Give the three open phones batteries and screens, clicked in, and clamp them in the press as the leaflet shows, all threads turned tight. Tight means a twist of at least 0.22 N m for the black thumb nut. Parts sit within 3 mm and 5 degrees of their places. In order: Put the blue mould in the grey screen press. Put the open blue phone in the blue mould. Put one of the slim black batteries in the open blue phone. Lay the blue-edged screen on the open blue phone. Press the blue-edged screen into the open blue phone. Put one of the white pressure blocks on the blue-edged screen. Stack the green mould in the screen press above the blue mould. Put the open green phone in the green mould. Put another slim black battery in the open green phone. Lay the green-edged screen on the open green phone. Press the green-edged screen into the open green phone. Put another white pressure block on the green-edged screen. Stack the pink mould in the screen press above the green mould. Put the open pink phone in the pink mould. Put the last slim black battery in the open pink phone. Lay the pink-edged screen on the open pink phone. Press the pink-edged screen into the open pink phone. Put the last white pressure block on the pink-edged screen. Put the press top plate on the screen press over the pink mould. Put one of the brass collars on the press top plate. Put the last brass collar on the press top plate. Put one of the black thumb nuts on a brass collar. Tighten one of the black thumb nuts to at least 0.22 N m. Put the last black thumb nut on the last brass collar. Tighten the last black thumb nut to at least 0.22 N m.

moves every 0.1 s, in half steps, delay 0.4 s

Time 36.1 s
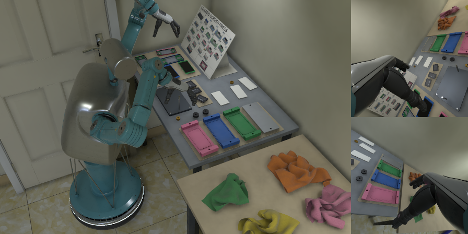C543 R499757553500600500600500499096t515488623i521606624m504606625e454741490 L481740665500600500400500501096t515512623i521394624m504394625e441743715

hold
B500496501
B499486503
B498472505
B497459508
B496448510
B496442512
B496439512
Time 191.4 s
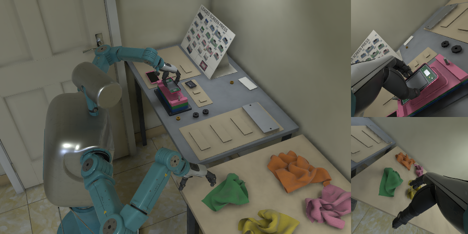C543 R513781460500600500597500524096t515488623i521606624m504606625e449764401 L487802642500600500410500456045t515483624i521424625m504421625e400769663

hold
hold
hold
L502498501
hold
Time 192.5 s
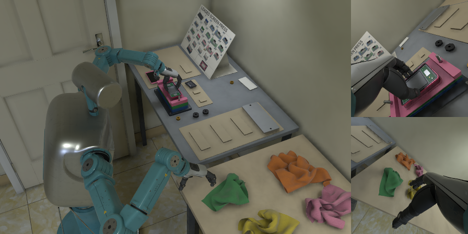C543 R513781460500600500597500524096t515488623i521606624m504606625e449764401 L488806641500600500408500460045t515483624i521424625m504421625e400771663

L496516504
L499512502
L500510500
L500508500
hold
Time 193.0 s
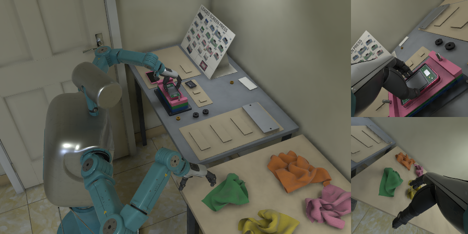C543 R513781460500600500597500524096t515488623i521606624m504606625e449764401 L487809641501600500408500460045t515483624i521424625m504421625e399771663

hold
Lt501490498m500504499
L500500500t500496500i500501500m500501500
L500498500t500503500i500496500m500498500
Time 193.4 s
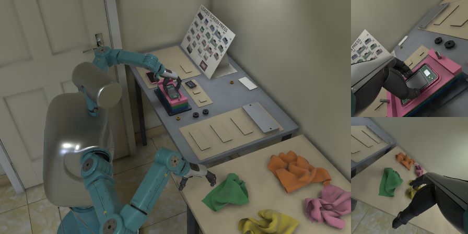C543 R513781460500600500597500524096t515488623i521606624m504606625e449764401 L487810641501600500408501460045t515483624i521424625m504422625e399772663

L500496500t500505500i500494500m500497500
L500492500t500506500m500497500
L500490500
L500486500
L500480500
L500476500
L500476500
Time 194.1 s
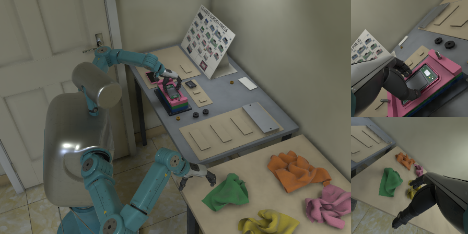C543 R513781460500600500597500524096t515488623i521606624m504606625e449764401 L487809641501600500408500460053t515487624i521419625m504419625e399771663

L500484500
hold
hold
hold
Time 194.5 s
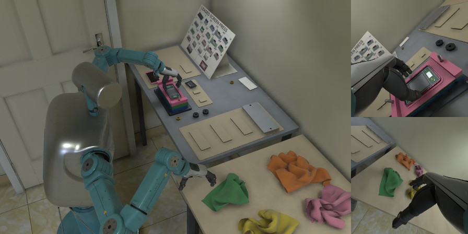C543 R513781460500600500597500524096t515488623i521606624m504606625e449764401 L487805641501600500408500460055t515488624i521418625m504418625e399770663

L514502516500498500500t500494500i500506500m500505500
L529504532500496500500i500510500
L544508551500492500500t500494500i500505500m500505500e521496497
L552508562500490500500t500496500i500505500m500505500
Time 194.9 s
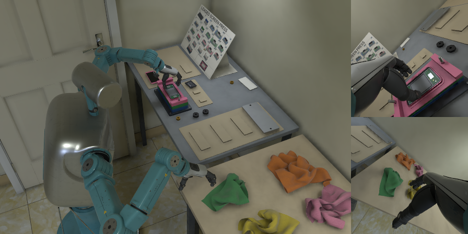C543 R513781460500600500597500524096t515488623i521606624m504606625e449764401 L487803641501600500408500460055t515488624i521418625m504418625e399770663

L556510563503492499500t500496500m500505500
L554514563503492499500t500496500
L549522558500492500500i500502500
L545530554500492500500t501491498i500507499m500503499
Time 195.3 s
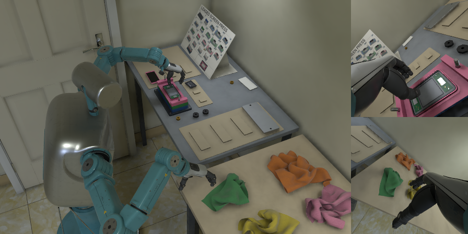C543 R513781460500600500597500524096t515488623i521606624m504606625e449764401 L496804651500600499410500456041t515482624i521426625m504425625e405770662

L544536551501492498500t500498500i500501500m500501500
L543536548501492498500t500501500i500498500
L534530539503494499500
L524522528503496499500m500499500
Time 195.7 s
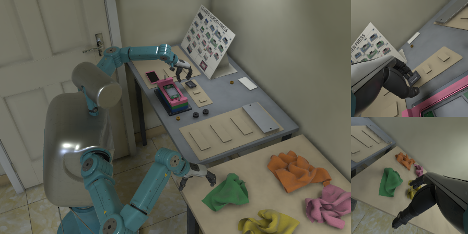C543 R513781460500600500597500524096t515488623i521606624m504606625e449764401 L505808662500600499413499451034t515478624i521429625m504428625e411771661

L513512515
L504504504501498498500
L500500500
hold
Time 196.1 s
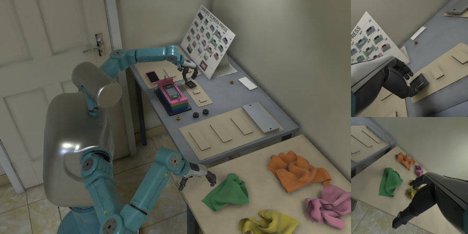C543 R513781460500600500597500524096t515488623i521606624m504606625e449764401 L513815672500600500415500447033t515477624i521429625m504429625e420773658

L500502500
L500516500
L500532500499500502500
L500536500
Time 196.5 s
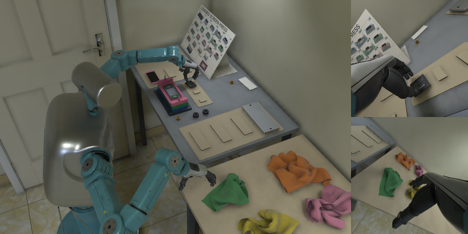C543 R513781460500600500597500524096t515488623i521606624m504606625e449764401 L514816672500600500416501446033t515477624i521429625m504428625e420774657

L500530500e500504500
L499518502
hold
hold
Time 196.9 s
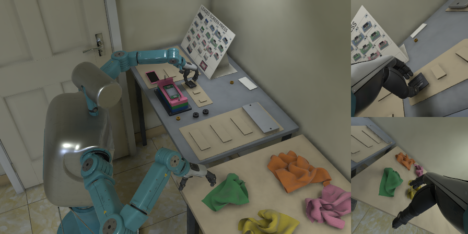C543 R513781460500600500597500524096t515488623i521606624m504606625e449764401 L514820672500600500416500446034t515477624i521429625m504428625e420775657

hold
Lt500496500i500504500m500504500
hold
Lt500496500i500504500m500504500
L498504499t499500500i499500500m499500500
Lt500496499i500501499m500501499
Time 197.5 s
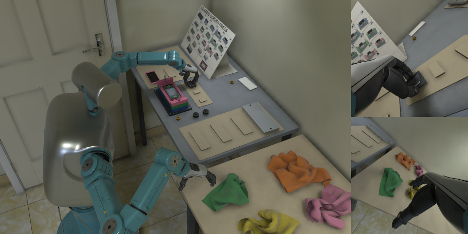C543 R513781460500600500597500524096t515488623i521606624m504606625e449764401 L514823672500600500416500446033t515477624i521429625m504429625e420775657

Lt501492498i500504499m500503499
L498502499t501491498i500505499
L500498500
L500492500
L500484500
L500478500
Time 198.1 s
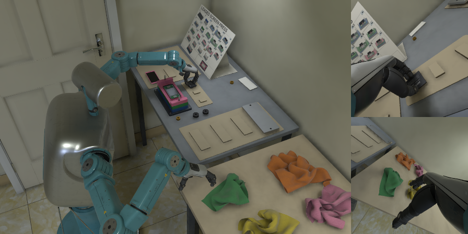C543 R513781460500600500597500524096t515488623i521606624m504606625e449764401 L514823672500600500416500446028t515474624i521432625m504429625e420775657

L500476500
L500480500
hold
hold
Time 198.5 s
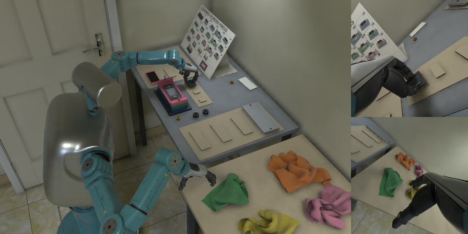C543 R513781460500600500597500524096t515488623i521606624m504606625e449764401 L514821672500600500416500446028t515474624i521432625m504429625e420775657

hold
L489486486
L477472471500504500500
L465464463500506500500
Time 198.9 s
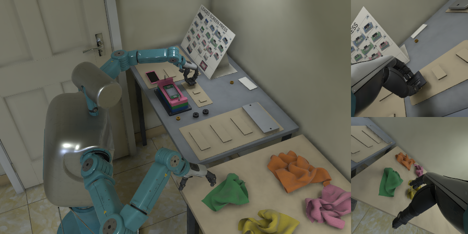C543 R513781460500600500597500524096t515488623i521606624m504606625e449764401 L514817672500600500416500446028t515474624i521432625m504429625e420774657

L462464459500508500500
L461464456500508500500
L461464454498508499500
L458476450498508499500
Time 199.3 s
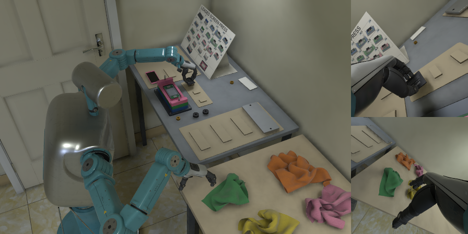C543 R513781460500600500597500524096t515488623i521606624m504606625e449764401 L511814668500600500415500448028t515474624i521432625m504429625e418773658

L457486447500508500500
L455494446500508500500
L455498446499508502500
L456500449499508502500
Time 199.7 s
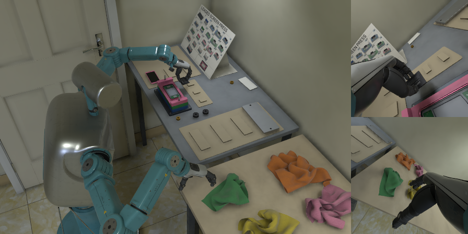C543 R513781460500600500597500524096t515488623i521606624m504606625e449764401 L502806659501600500412501453028t515474624i521432625m504429625e410771661

L459502453497506501500
L470510465498504499500
L483516480
L495512493499502502500
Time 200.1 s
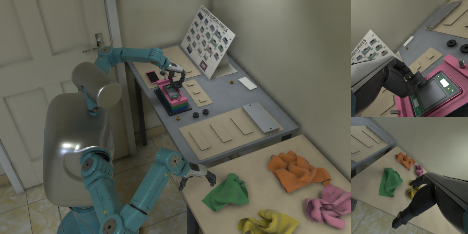C543 R513781460500600500597500524096t515488623i521606624m504606625e449764401 L493805647501600501409502458028t515474624i521432625m504429625e403771662

L499504497
hold
hold
L499506502
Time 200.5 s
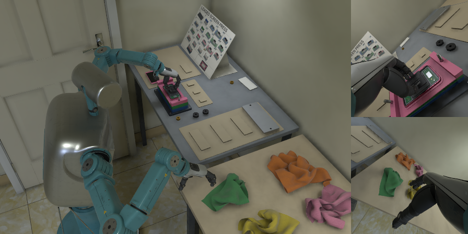C543 R513781460500600500597500524096t515488623i521606624m504606625e449764401 L487807641502600500408502460028t515474624i521432625m504429625e399771663

L499512502502500501500
L499514502
L500512500
L500508500
L500506500
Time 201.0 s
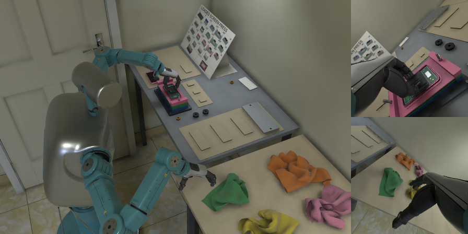C543 R513781460500600500597500524096t515488623i521606624m504606625e449764401 L487808641501600500408501461028t515474624i521432625m504429625e399771663

hold
hold
hold
hold
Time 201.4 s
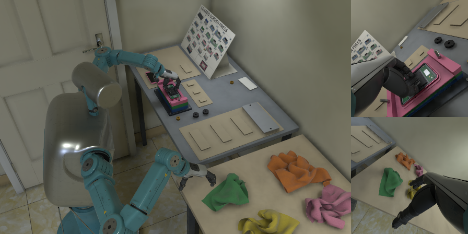C543 R513781460500600500597500524096t515488623i521606624m504606625e449764401 L487810641501600501408501461028t515474624i521432625m504429625e399772663

Lt501493498
L500500500t500497499i500502499m500502499
L500498500t500501500i500499500m500501500e497492501
L500496500t500502501i500498501m501500500
L500492500t500503501i500497501m500499500
L500490500t500502500i500499500m500499500
L502484501
L500480500m500501500
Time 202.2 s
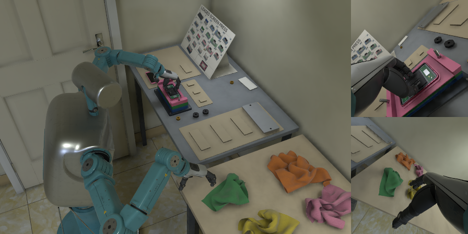C543 R513781460500600500597500524096t515488623i521606624m504606625e449764401 L487810641501600501408501461028t515475624i521432625m504430625e398772663

L500476500
L500476500
L500484500
hold
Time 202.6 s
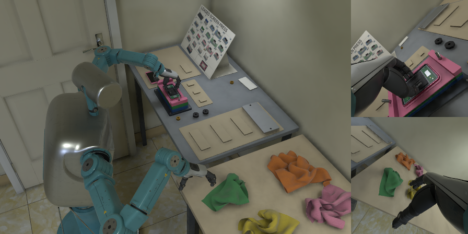C543 R513781460500600500597500524096t515488623i521606624m504606625e449764401 L487808641501600501408501461032t515477624i521430625m504429625e399771663

hold
hold
L490490520t500506500i500493500m500493500
L478480540t500508500i500492500m500492500
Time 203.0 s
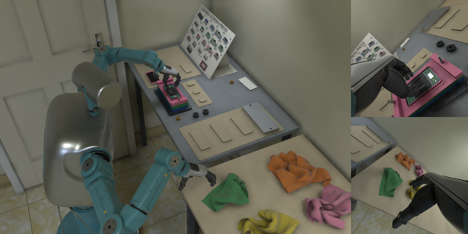C543 R513781460500600500597500524096t515488623i521606624m504606625e449764401 L487804641501600501408501461032t515477624i521430625m504430625e399770663

L465470561500502500500t500506500
L458468571
L458472571
L463480564
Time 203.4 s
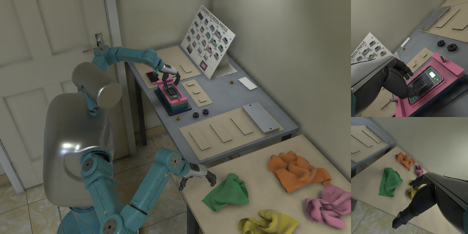C543 R514781460500600500597500524096t515488623i521606624m504606625e449764401 L486802644501600501408501461038t515480624i521426625m504426625e398770663

L469492558
L468506556500502500500
L466524559
L463540564
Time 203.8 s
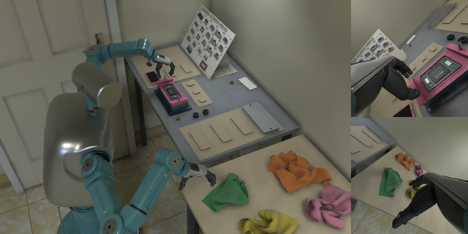C543 R513781460500600500597500524096t515488623i521606624m504606625e449764401 L477796658501600501408501462047t515484624i521422625m504422625e387769663

L460554572499500502500
L456560574
L457558573500502500500e463508493
L463552564
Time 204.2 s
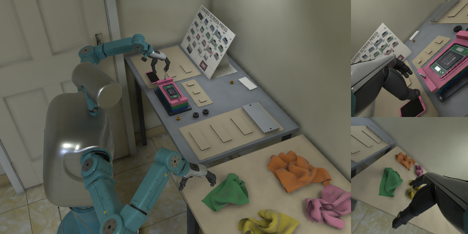C543 R513781460500600500597500524096t515488623i521606624m504606625e449764401 L470800672501600500407501462047t515484624i521422625m504422625e376770662

L472540551
L479530534
L489514517
hold
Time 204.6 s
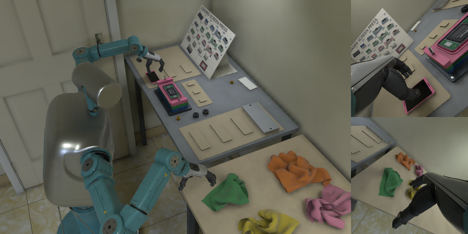C543 R513781460500600500597500524096t515488623i521606624m504606625e449764401 L461812687501600500407500464047t515484624i521422625m504422625e369771660

L500500500
hold
L500504500
L500516500
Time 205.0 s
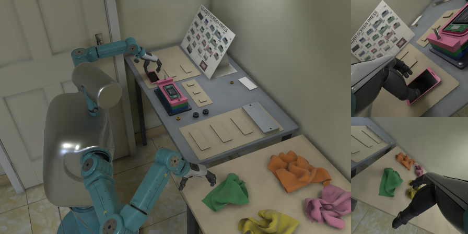C543 R513781460500600500597500524096t515488623i521606624m504606625e449764401 L458816692500600500407500463047t515484624i521422625m504422625e368771659

L498530499
L498534499
L498530499
L498518499
hold
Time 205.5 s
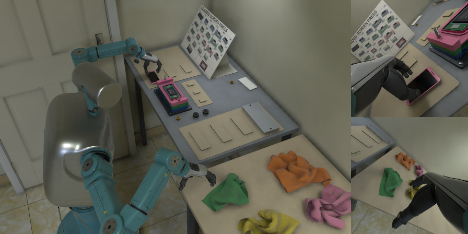C543 R513781460500600500597500524096t515488623i521606624m504606625e449764401 L458818692500600500407500463047t515484624i521422625m504422625e367771659

L500502500499500502500
hold
hold
Lt500497500i500502500m500502500
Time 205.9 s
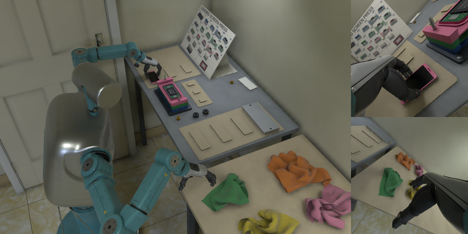C543 R513781460500600500597500524096t515488623i521606624m504606625e449764401 L458823692501600500407501463047t515484624i521422625m504422625e367771659

Lt500495500i500505500m500505500
hold
Lt500499500i500501500m500501500
L498504499t501495500i500501500
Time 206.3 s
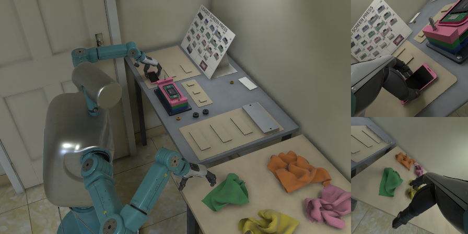C543 R513781460500600500597500524096t515488623i521606624m504606625e449764401 L458823692500600500407500463047t515484624i521422625m504422625e367771659

Lt501491499i500504499m500502499
Lt501490498i500505499m500503499
L500500500
L500496500
L500488500
L500480500
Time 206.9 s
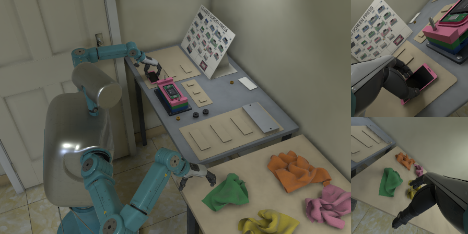C543 R513781460500600500597500524096t515488623i521606624m504606625e449764401 L458823692500600500407500463042t515481624i521425625m504422625e367771659

L500476500
L500476500
L500486500
L500494500
hold
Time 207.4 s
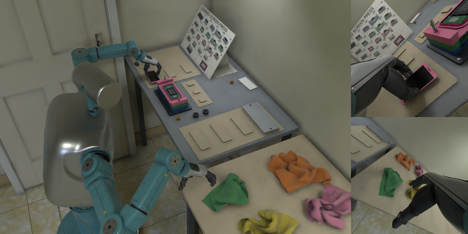C543 R513781460500600500597500524096t515488623i521606624m504606625e449764401 L458820692500600500407500463042t515481624i521425625m504422625e367771659

hold
L508482488
L514462476
L519448467
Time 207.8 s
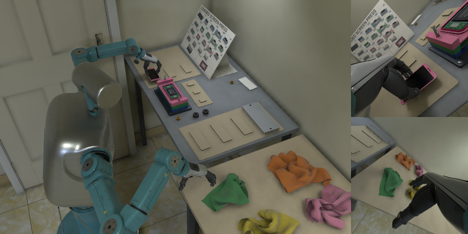C543 R513781460500600500597500524096t515488623i521606624m504606625e449764401 L458818692500600500407500463042t515481624i521425625m504422625e367771659

L520444465
L522442464
L522444464500498500500
L523448462
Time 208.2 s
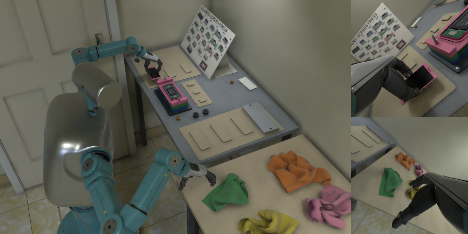C543 R513781460500600500597500524096t515488623i521606624m504606625e449764401 L460813688500600500407500463042t515481624i521425625m504422625e368771660

L525454459
L526472457
L526488453
L531498446
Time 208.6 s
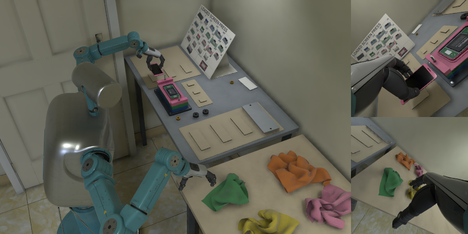C543 R513781460500600500597500524096t515488623i521606624m504606625e449764401 L465799680500600500407500463042t515481624i521425625m504422625e373770661

L534500441
L535500439
L536500437500498500500
L536502437
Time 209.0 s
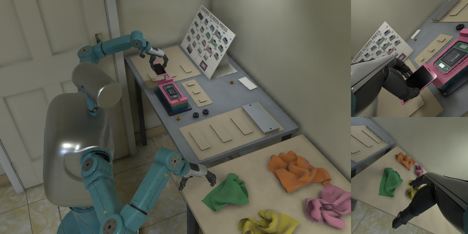C543 R513781460500600500597500524096t515488623i521606624m504606625e449764401 L470795671500600500407500462042t515481624i521425625m504422625e377770662

L537504438e545492504
L535508439
L533516443
L527534451498500499500
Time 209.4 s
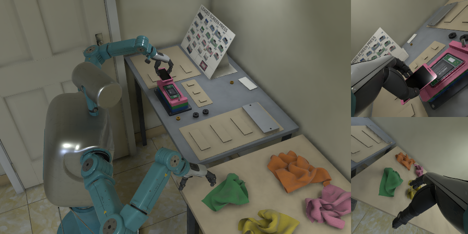C543 R513781460500600500597500524096t515488623i521606624m504606625e449764402 L478796657500600500408500461042t515481624i521425625m504422625e388770663

L520544463
L513546478
L509540487
L504524493
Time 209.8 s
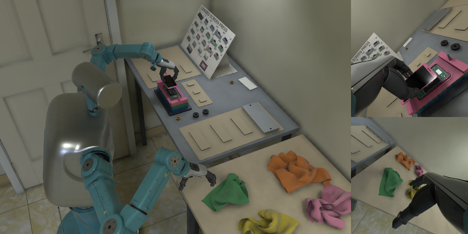C543 R513781460500600500597500524096t515488623i521606624m504606625e449764402 L485798646500600500408500462042t515481624i521425625m504422625e395769663

hold
hold
hold
L499502502500498500500
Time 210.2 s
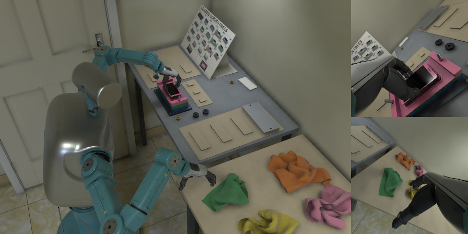C543 R513781460500600500597500524096t515488623i521606624m504606625e449764402 L487807641500600499408500461042t515481624i521425625m504422625e399770663

L499506502
L499508502
L499506502
L500504500
L500504500
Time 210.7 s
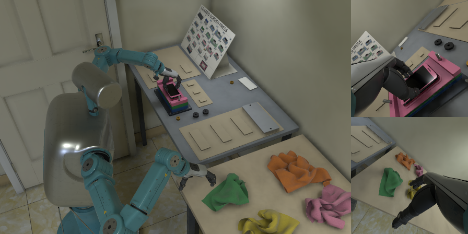C543 R513781460500600500597500524096t515488623i521606624m504606625e449764401 L487808641500600499408500461042t515481624i521425625m504422625e399771663

hold
hold
hold
Lt501492499i500505499
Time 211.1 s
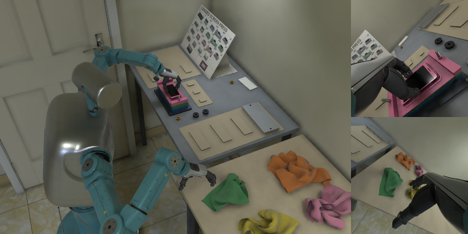C543 R513781460500600500597500524096t515488623i521606624m504606625e449764401 L487809641500600499408500461042t515481624i521425625m504422625e398771663

Lt501496500i500502500m500502500
Lt500501500i500499500m500501500
L500498500t500503500i500498500m500499500
L500494500t500504500i500497500m500499500
L500490500t500503500i500498500m500499500
L500488500t500501500m500501500
L500486500m500501500
L500488500
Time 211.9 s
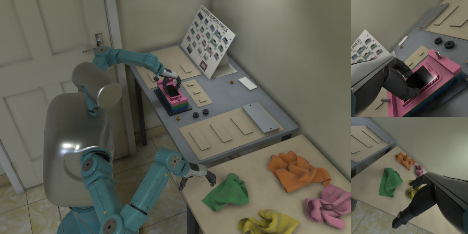C543 R513781460500600500597500524096t515488623i521606624m504606625e449764401 L487809641500600499408500461043t515482624i521424625m504423625e398771663

hold
hold
hold
L501502498502500501500t500495500i500504500m500505500
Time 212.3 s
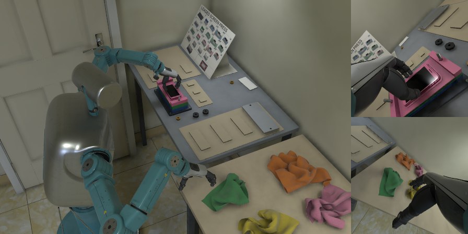C543 R513781460500600500597500524096t515488623i521606624m504606625e449764401 L487806641500600499408500461046t515484624i521422625m504423625e399771663

L501506498
L498510499t500495500i500505500m500505500
L498512499i500501500m500501500
L500512500t501488498i499507499m500504499
L500512500t500499500i500501500m500501500
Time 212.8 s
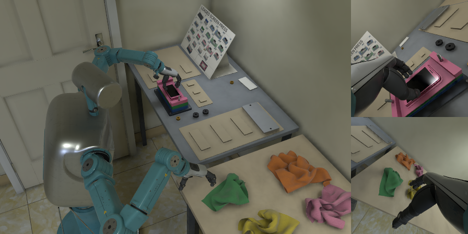C543 R513781460500600500597500524096t515488623i521606624m504606625e449764401 L487806641500600500408500461044t515483624i521423625m504424625e399771663

L500514500t501493498i500506499m500503499
L500516500t500505501i500498501m500499501
L500522500
L499526502t500505502i500497501
